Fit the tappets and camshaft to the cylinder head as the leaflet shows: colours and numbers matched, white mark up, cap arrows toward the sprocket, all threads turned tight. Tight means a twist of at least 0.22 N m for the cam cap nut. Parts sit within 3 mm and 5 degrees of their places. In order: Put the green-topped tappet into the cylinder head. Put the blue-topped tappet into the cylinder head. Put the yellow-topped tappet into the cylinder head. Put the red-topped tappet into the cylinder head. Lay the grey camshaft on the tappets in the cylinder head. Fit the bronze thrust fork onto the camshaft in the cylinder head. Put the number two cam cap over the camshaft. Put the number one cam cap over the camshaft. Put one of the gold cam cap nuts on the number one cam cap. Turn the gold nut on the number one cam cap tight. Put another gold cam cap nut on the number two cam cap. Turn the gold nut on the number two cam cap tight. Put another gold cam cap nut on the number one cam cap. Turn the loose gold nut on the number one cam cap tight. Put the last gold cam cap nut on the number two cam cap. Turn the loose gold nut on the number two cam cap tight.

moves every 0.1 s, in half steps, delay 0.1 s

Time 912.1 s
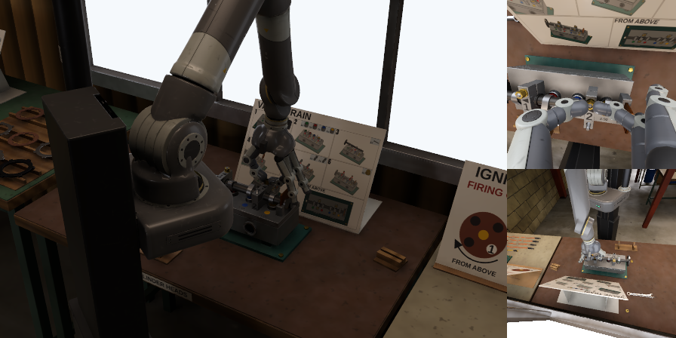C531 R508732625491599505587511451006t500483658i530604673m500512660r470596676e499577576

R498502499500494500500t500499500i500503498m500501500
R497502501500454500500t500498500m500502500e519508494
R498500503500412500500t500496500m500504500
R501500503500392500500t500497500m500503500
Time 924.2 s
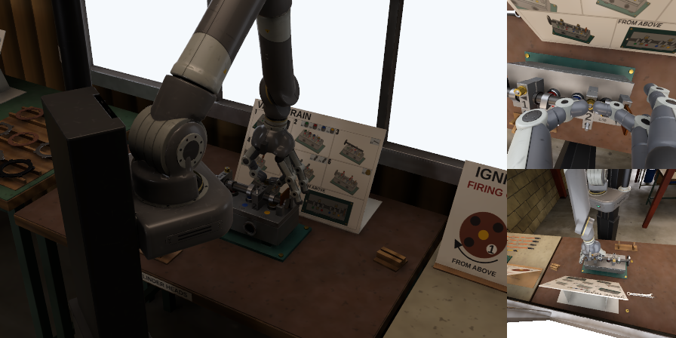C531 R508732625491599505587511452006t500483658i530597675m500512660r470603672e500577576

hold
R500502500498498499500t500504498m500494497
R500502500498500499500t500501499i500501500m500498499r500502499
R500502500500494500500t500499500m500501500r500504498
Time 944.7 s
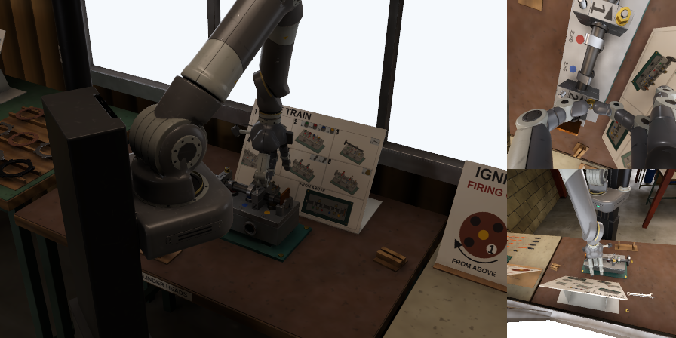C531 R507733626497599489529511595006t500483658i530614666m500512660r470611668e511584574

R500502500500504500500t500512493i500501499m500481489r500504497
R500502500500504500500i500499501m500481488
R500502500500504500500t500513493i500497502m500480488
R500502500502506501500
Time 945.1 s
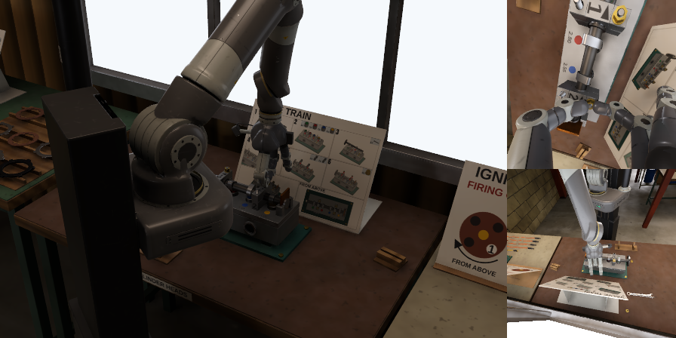C531 R507732626497599489532511594006t500483658i530614666m500512660r470611668e511584575

Rt500514492i500499501m500479487r500503498
R500502500500504500500t500514491i500497501m500478486
R500502500500504500500
R500502500500506500500t500515491i500498501m500477485r500500499
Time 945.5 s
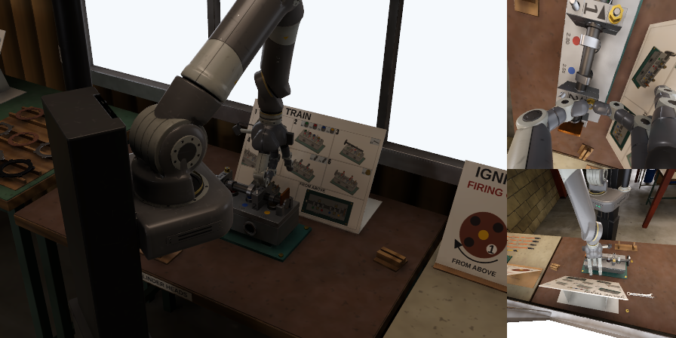C531 R507732626496599490535511593005t500483658i530609669m500512660r470613667e511584574

Rt500515490i500494504m500476484r500499500
R500502500500504500500
R500502500500504500500t500516490m500475483r500494504
R500502500500504500500t500517489m500474482r500492505
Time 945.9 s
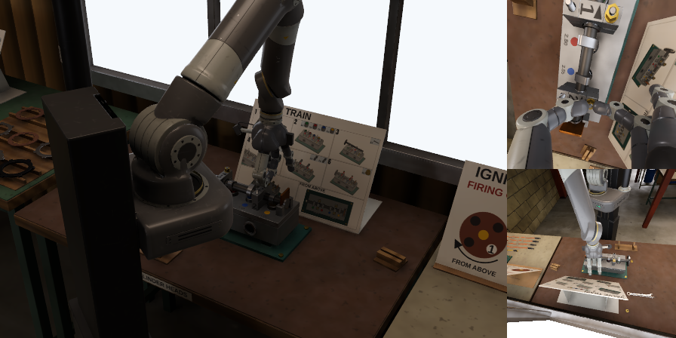C531 R507732626496599490539511592005t500483658i530604672m500512660r470611668e511584574

R500502500500506500500
hold
R500502500500504500500t500518488i500498501m500473480r500496502
R500502500500506500500e506502499
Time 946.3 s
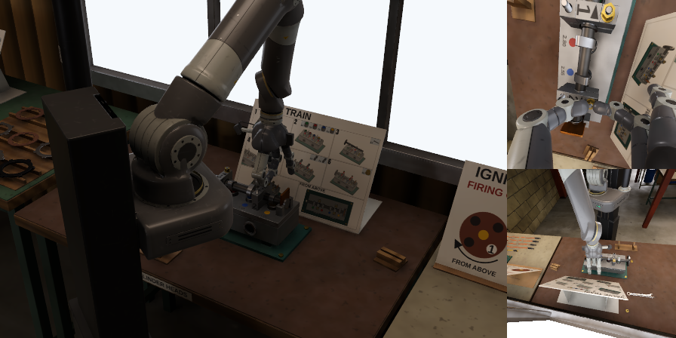C531 R507732626495599490542511590005t500483658i530603673m500512660r470604672e511584574

Ri500498501m500471479r500496502e506502499
R500502500500504500500t500519487i500498501r500496502
R500502500500506500500
Rt500520486i500497501m500470477r500497501
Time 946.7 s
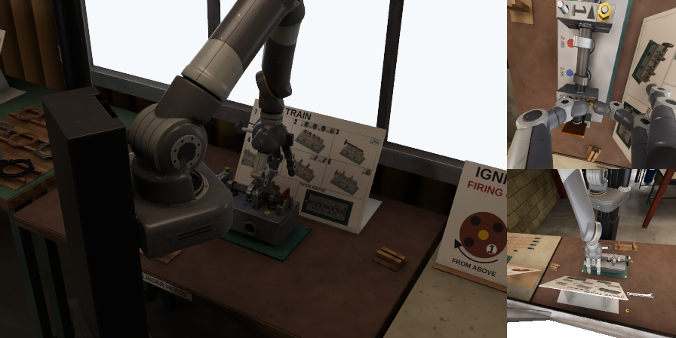C531 R507732626495599490546511588005t500483658i530601674m500512660r470599674e511584574

R500502500501504498500
R500502500501506498500t500521486i500497501m500469476r500497501
R500502500500506500500i500496502
hold
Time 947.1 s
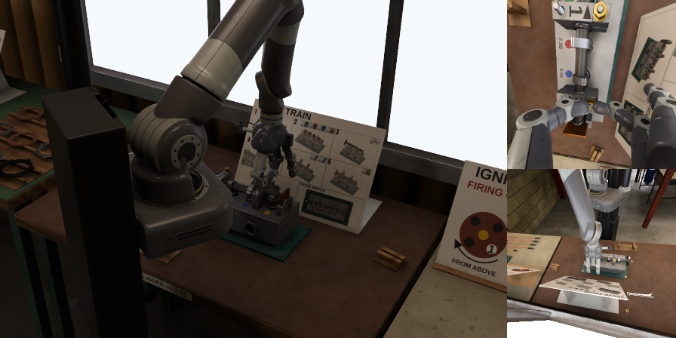C531 R507732626495599491549510587005t500484658i530597675m500512660r470596675e511584574

R500502500500504500500
R500502500500506500500
R500502500500506500500
R500502500500504500500
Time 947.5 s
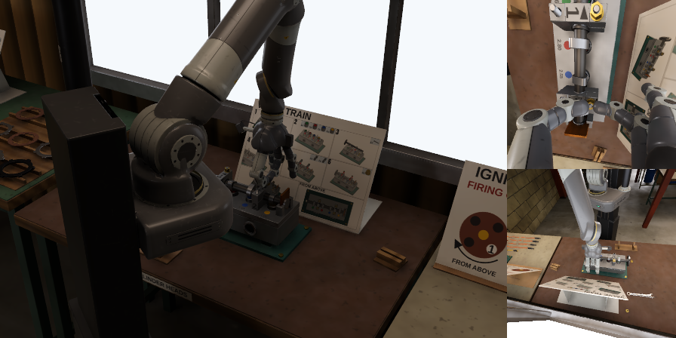C531 R507732626494599491552511585005t500484658i530595676m500512660r470596675e511584574

R500502500500506500500
R500502500500516500500
R500502500500526500500
R500502500500530500500
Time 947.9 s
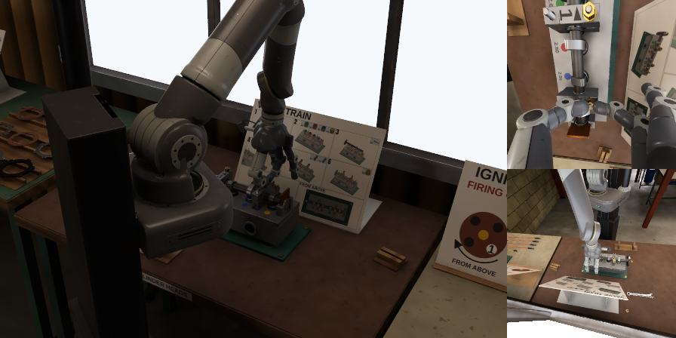C531 R507732626493599492563511577005t500484658i530595676m500512660r470596675e511583574

R500502500500530500500
R500502500500530500500
R500502500501530498500
R500502500501532498500
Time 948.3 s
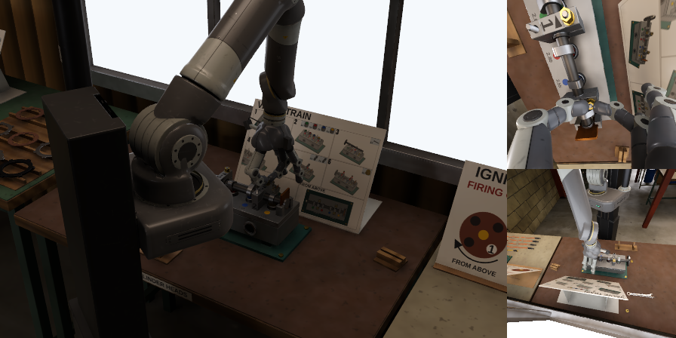C531 R507732626492599494577510563005t500484658i530595676m500512660r470596675e510582574

R500502500500532500500
R500502500500530500500
R500502500498532499500
R500502500498532499500
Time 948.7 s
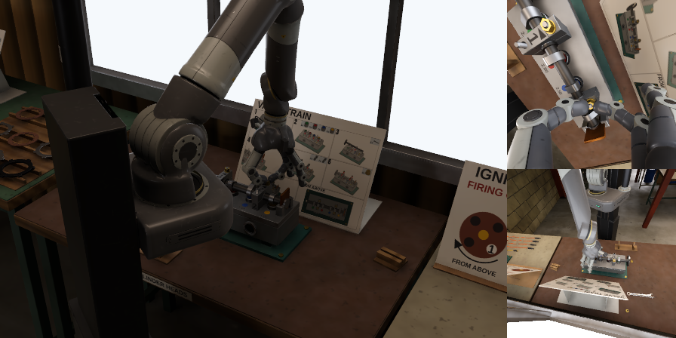C531 R508732625491599495591510541006t500483659i530595676m500513660r470596675e508581574

R500502500500532500500
R501502498500532500500e501500496
R500504500500530500500
R500504500500520500500
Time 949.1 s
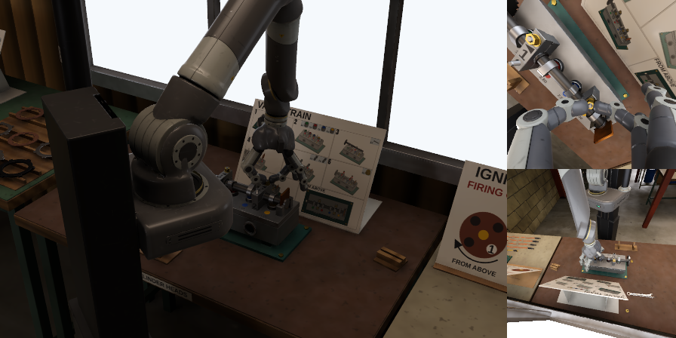C531 R508732625490599498597511523006t500483659i530595676m500513660r470596675e508581573

hold
hold
R500500500500500500500
hold
hold
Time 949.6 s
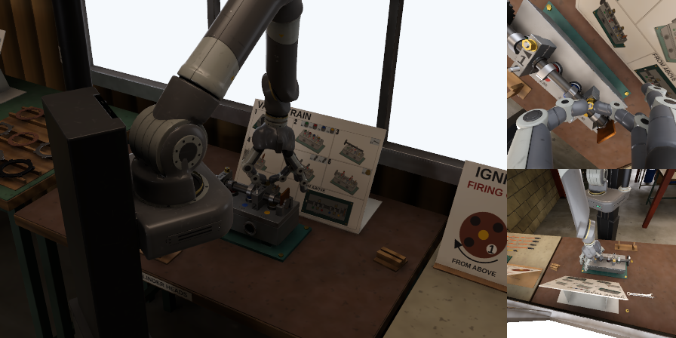C531 R508732625490599498597511521006t500483659i530595676m500513661r470596676e508581573

hold
Rt500519487m500472480r500499501
Rt500508495m500487493
Rt500499500m500500501r500500499
Rt500498500m500502500r500500499
Rt500497500m500504500
Rt500495500m500505500r500501500
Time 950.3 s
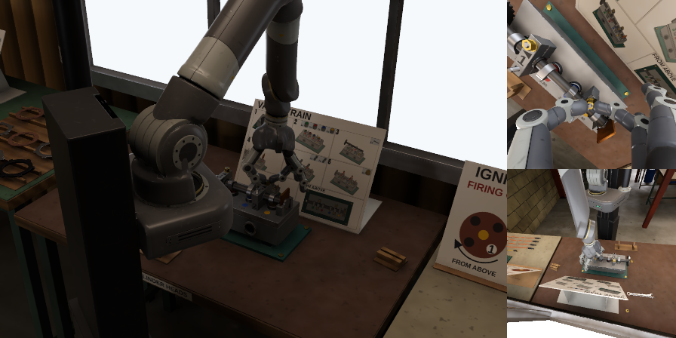C531 R508732625490599498597511520008t500482659i530595676m500513661r470595675e508581573

Rt500494500i500512494m500507500r500513494
Rt500497499i500519490m500505499r500517491
Ri500519489r500521487
Ri500513491r500517488
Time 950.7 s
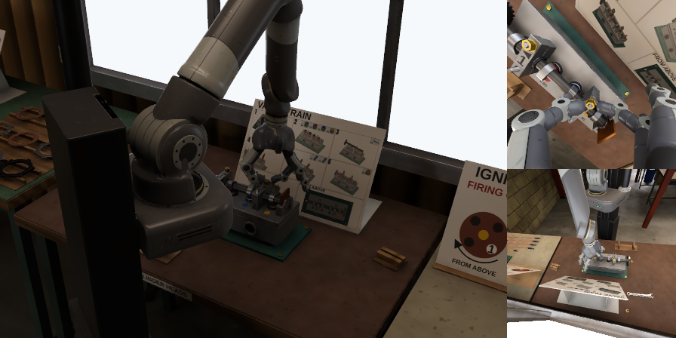C531 R508732625490599498597511520020t500477659i530612667m500520660r470611667e508581573

hold
Ri500505496r500507494
Ri500505496r500504497
Ri500505496
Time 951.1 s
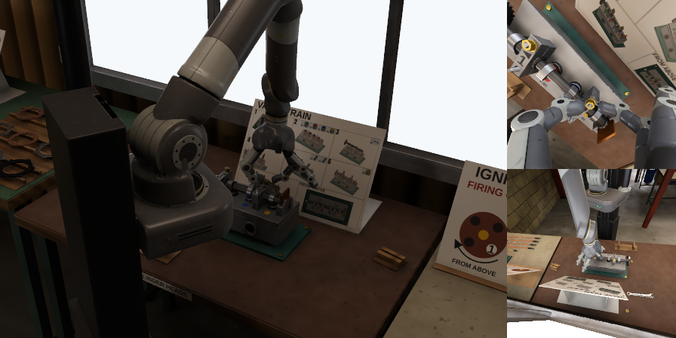C531 R508732625490599498597511520020t500477658i530617664m500521660r470622658e508581573

Ri500505496r500501499
Rt500498499i500505496m500503500
R500486500t500497499
R497466501t500497500
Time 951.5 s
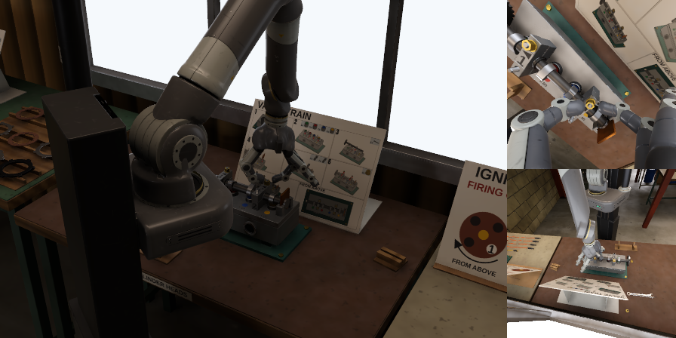C531 R508731626490599498597511520023t500476658i530623658m500522660r470624657e507580573

R479446503500498500500
R457436507500492500500
R429446515498482499500
R409462520498474499500
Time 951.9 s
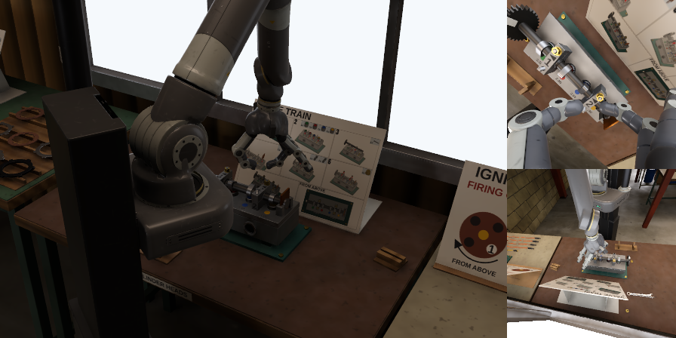C531 R499719627491600498596510526026t500474658i530624657m500523660r470624657e499572569

R396472521501468498500
R393474522501464498500
R395472523501460498500
R396474521501454498500
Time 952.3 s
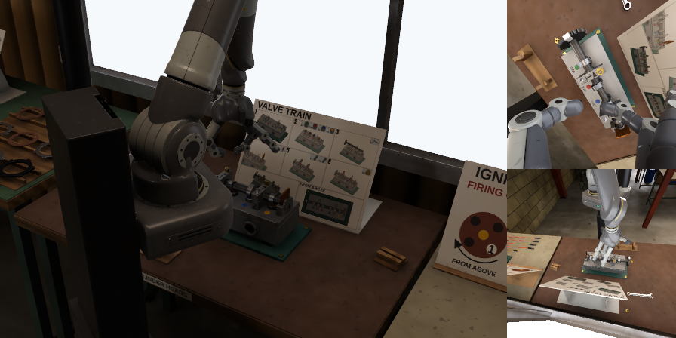C531 R473712633494600496583507555026t500474658i530624657m500523660r470624657e488569571

R396484521501450498500
R395498523501446498500e473512532
R399522521503442499500e477526547
R410548519504442498500e476536561
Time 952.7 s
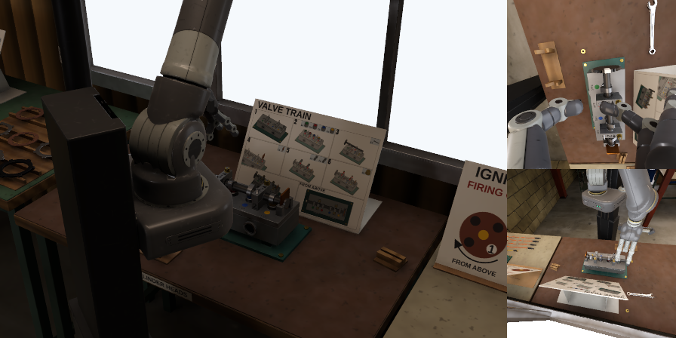C531 R453713637497600495557506582026t500474658i530624657m500523660r470624657e481571579

R427572515504444498500
R446590512504446501500
R462600506504450501500
R472604505504454501500
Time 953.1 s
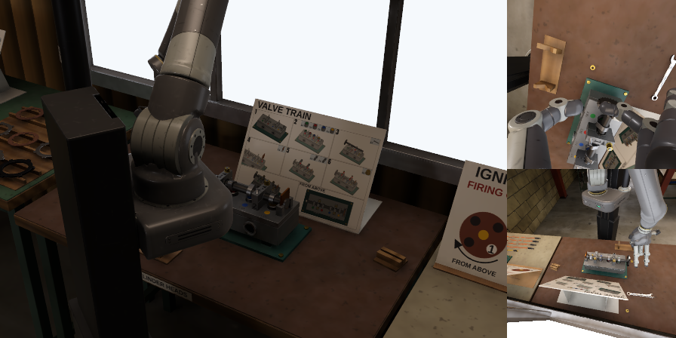C531 R439734640500600497515503599026t500474658i530624657m500523660r470624657e476583594

R476598503504460501500
R481588504504466501500
R484572502504470501500
R487558501504472501500
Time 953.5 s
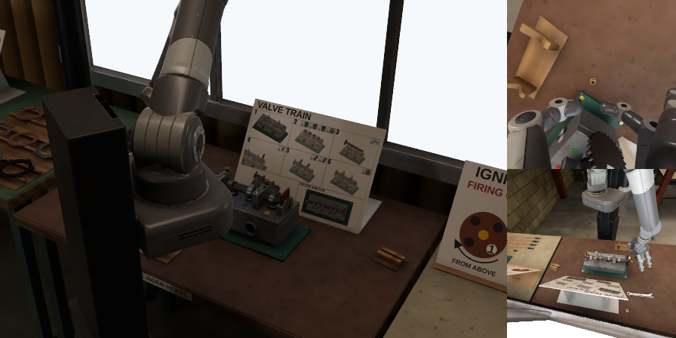C531 R435752641500600498488501599026t500474658i530624657m500523660r470624657e471597606

R493544503504482501500
R500532500
R501522498
R503518499
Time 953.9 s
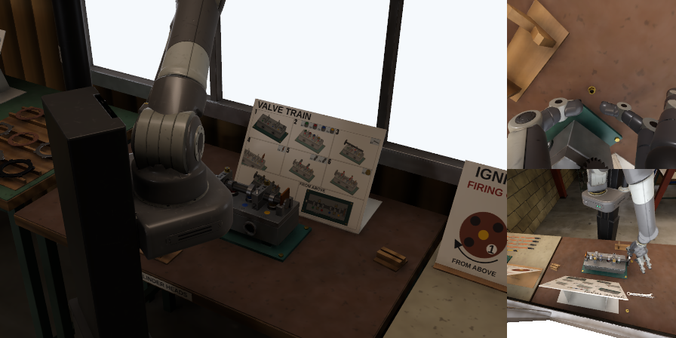C531 R434759641500600500483500599026t500474658i530624657m500523660r470624657e468602609

R500512500
R499508502
R500504500
R501502498
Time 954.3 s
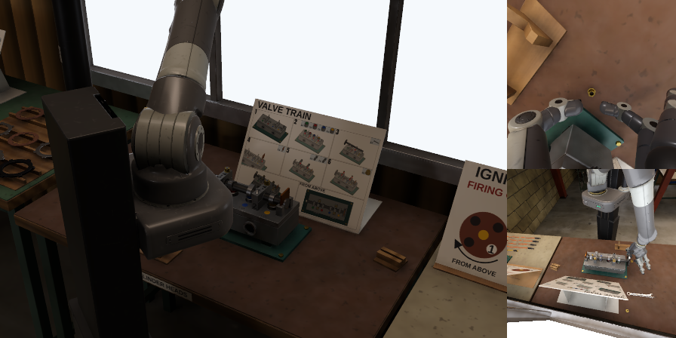C531 R434761641500600500483500599026t500474658i530624657m500523660r470624657e468604610

hold
hold
R497512501e501514506
R493524503
R493532500
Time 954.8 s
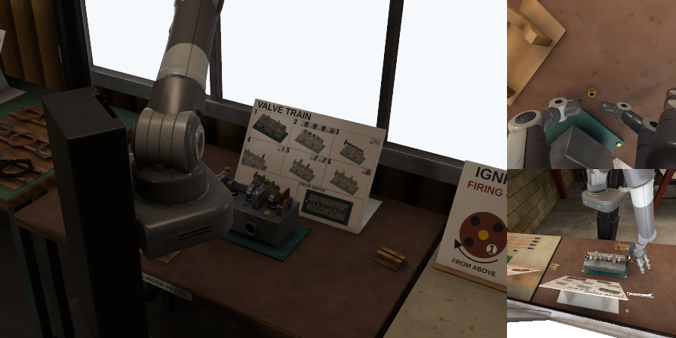C531 R434764641500600500483500599026t500474658i530624657m500523660r470624657e467607611

R494534501500498500500
R498528499
R500518500
R500510500
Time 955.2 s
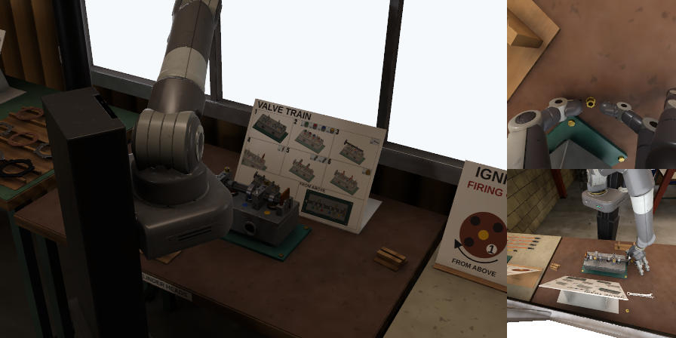C531 R433769641500600499483500598026t500474658i530624657m500523660r470624657e465611614

hold
hold
hold
Rt500506500m500495500
hold
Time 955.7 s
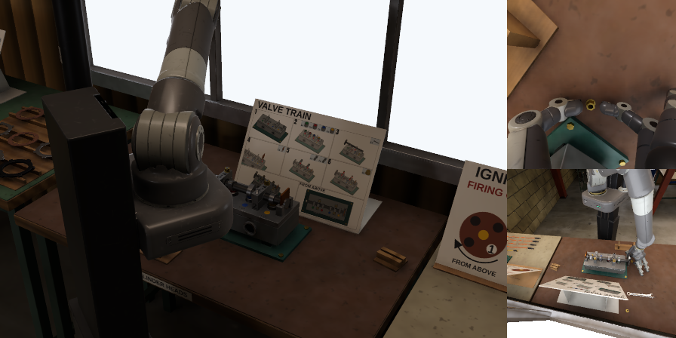C531 R433770641500600500482500598024t500475658i530624657m500523660r470624657e465612614

Rt500506500m500495500
Rt500504500m500495500
Rm500495500
Rt500503500m500495500
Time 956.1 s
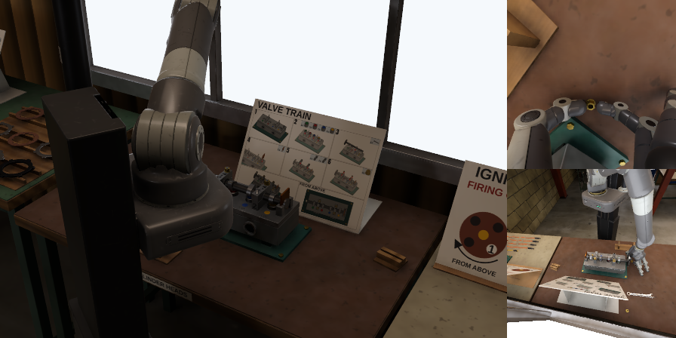C531 R433770641500600500482500598013t500481658i530624657m500517660r470624657e465612614

Rt500504500m500495500
Rm500495500
Rt500500499i500499501m500498499r500499501
Rt500501498i500495504m500496497r500496504
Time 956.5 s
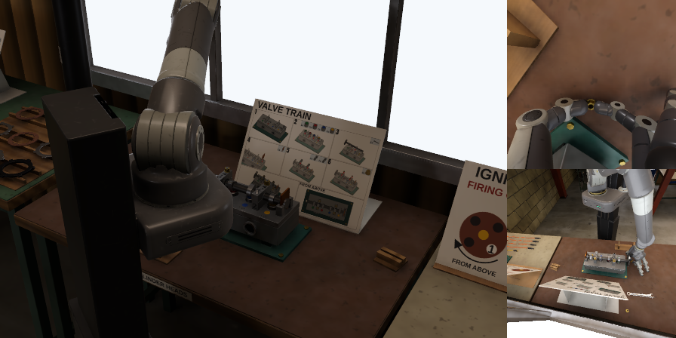C531 R433770641500600500482500598008t500482659i530624657m500514661r470624657e465611614

R500490500i500493506r500493506
R500472500t500504498i500493506m500495498r500492506
R501446498i500492506r500492506
R502424497i500492506m500495498r500492506
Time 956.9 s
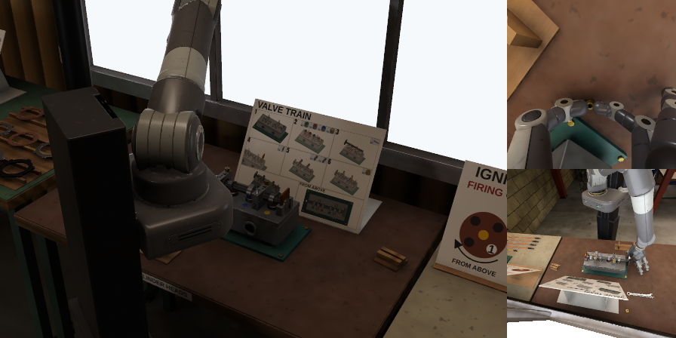C531 R433766641500600500482500598006t500483658i530618663m500512659r470617663e466606611

R509408497i500492506m500494497r500492505
R518398495i500492505r500492505
R526396494t500504498i500493504r500492505
R536400490498502499500i500496502r500492505
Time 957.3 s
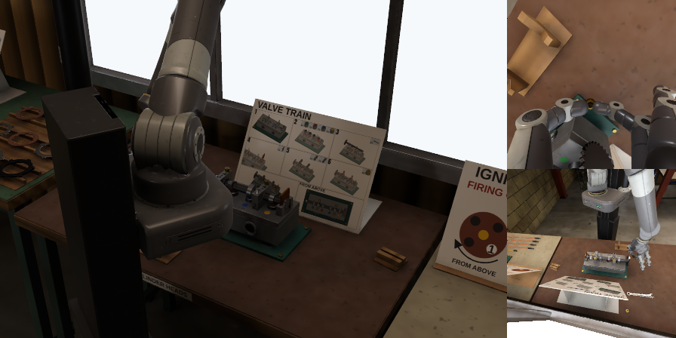C531 R436745641500600501482499598006t500483658i530607670m500512660r470607669e473590600

R549408488498504499500i500495503r500492505e551438436
R562416484497506501500i500494503r500492504
R576426481497508501500
R585438478499508502500
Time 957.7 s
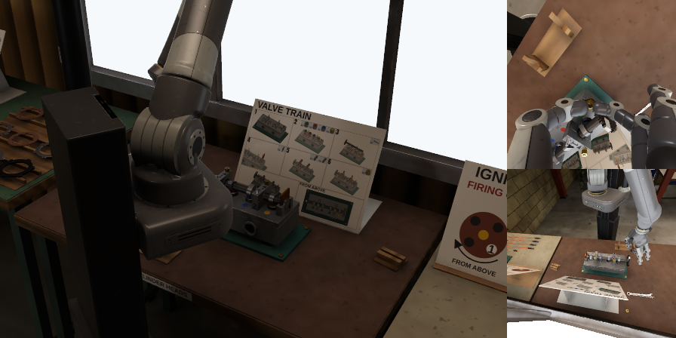C531 R450723637500600501486499599006t500483658i530600674m500512660r470597675e484577585

R587452479500508500500i500496502r500497501
R586466481498508499500
R574486483497506501500
R559504487497506501500
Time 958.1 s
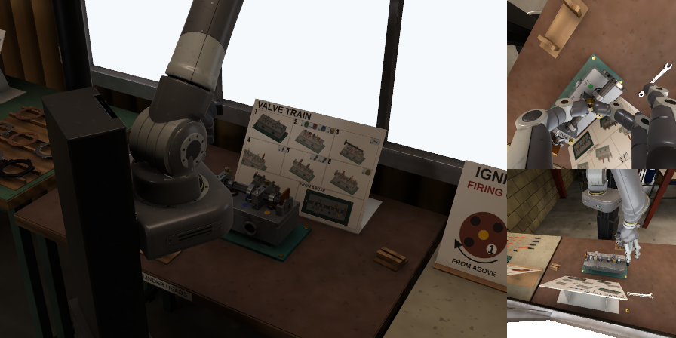C531 R466716633500600501491499600006t500483658i530597676m500512660r470595676e491571573

R538516490
R515522496
R503524499
R500520500501500498500
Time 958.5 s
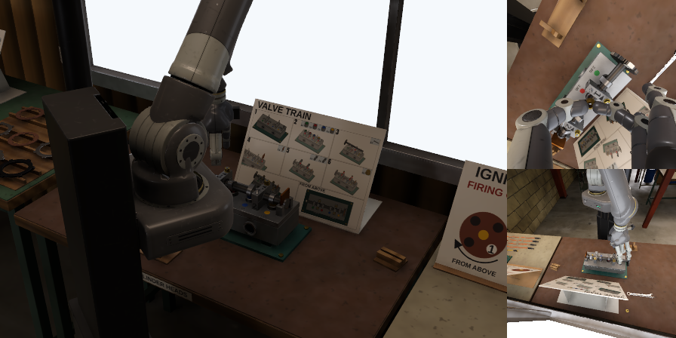C531 R472720631500600500493500600006t500483658i530596676m500512660r470594676e494573574

R500514500
R500508500
R500506500
R500504500
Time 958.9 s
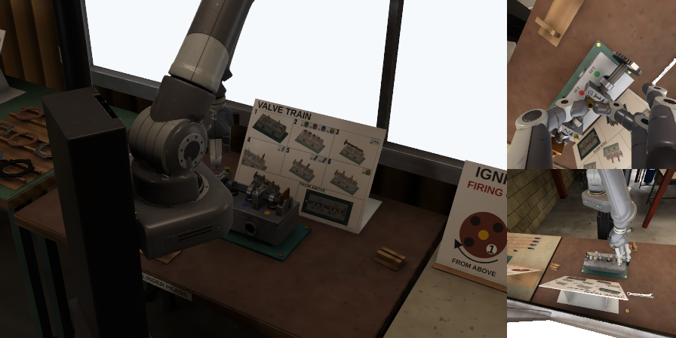C531 R473722632500600500494500600006t500483658i530596676m500512660r470594676e494574576

hold
hold
hold
R500504500
R500510500
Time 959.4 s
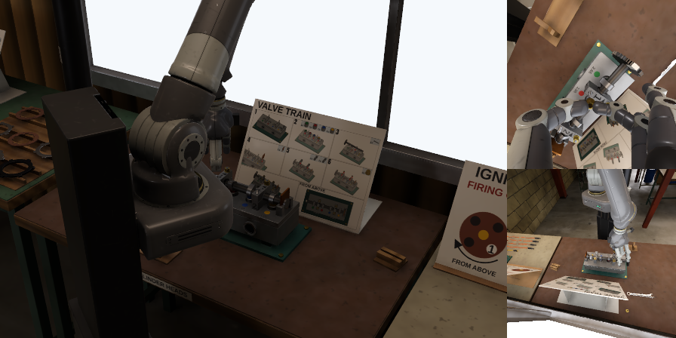C531 R473723632500600500494500600006t500483658i530596676m500512660r470594676e493574577

R501512498
R501512498
R501510498
R500510500
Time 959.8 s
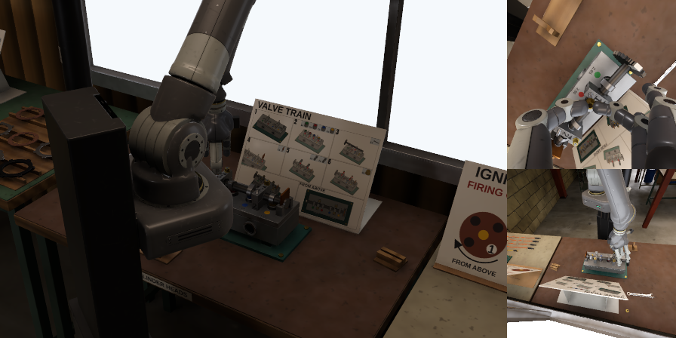C531 R473725631500600500493500600006t500483658i530596676m500512660r470594676e494576578

R500510500
R500512500
R502512501
R502510501
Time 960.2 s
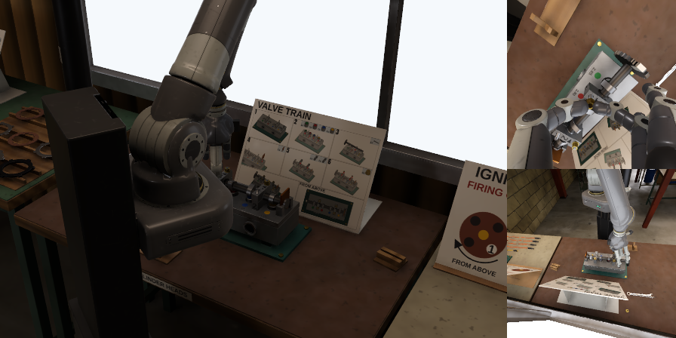C531 R473728632500600500493500600006t500483658i530596676m500512660r470594676e494577580

R501510498
R499510497
R500512500
R500512500
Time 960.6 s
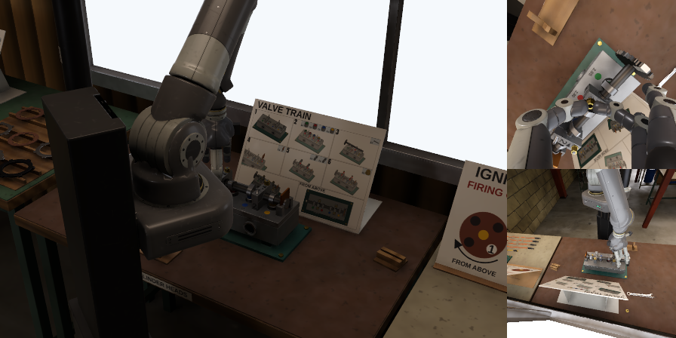C531 R473731631500600500493500600006t500483658i530596676m500512660r470594676e494579582

R501510498
R500500500
hold
hold
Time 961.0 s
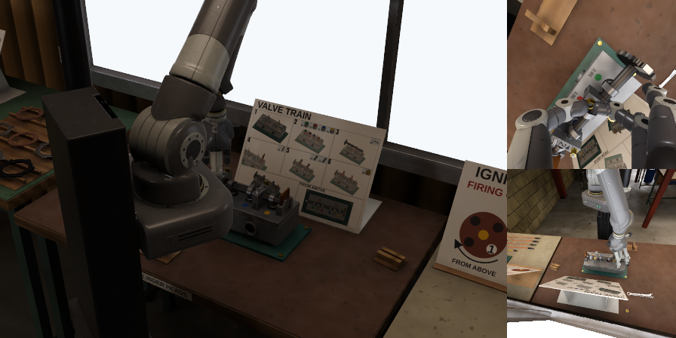C531 R473731631500600500493500600006t500483658i530596676m500512660r470594676e494579582

hold
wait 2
R502500501500540500500
R502500501500580500500t500505498i500499500m500491496r500501500
R502500501500594500500m500491495
